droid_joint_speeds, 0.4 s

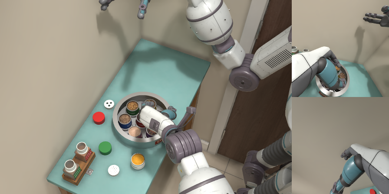R joints 32 1 3 125 48 -75 67, 655 -45 468, 18 98 -9, 98 -19 -12, 119, tips 21 -14 152, 30 130 154, 6 130 155. L joints 5 50 -20 136 39 -43 72, 469 93 200, 6 -79 -61, -100 -8 2, 29, tips 21 -24 153, 22 -93 155, 9 -54 93. Torso joints 554. Camera 261 769 1248, 21 -54 -81, -93 -36 0

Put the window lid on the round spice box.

done
